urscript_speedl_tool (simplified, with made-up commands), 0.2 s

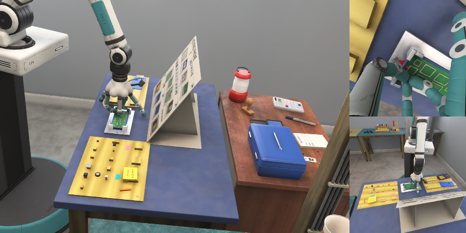R -144 772 1294, -1 100 0, -40 0 -91, 4, tips 0 -10 132, 104 -34 137, 7 7 133, -7 8 133, -103 -34 137. Base. Camera 786, 6 51 86, 99 -12 0

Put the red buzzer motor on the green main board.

speedl(in_tool([0.000, 0.000, 0.000, 0.00, 0.00, 0.00]), a=5)
rq_move(252)
set_thumb([0.000, 0.000, 0.000])
set_index([0.000, 0.000, 0.000])
set_middle([0.005, 0.004, 0.006])
set_ring([-0.005, 0.004, 0.007])
set_little([0.000, 0.000, 0.000])
set_base([0.000, 0.000, 0.00])
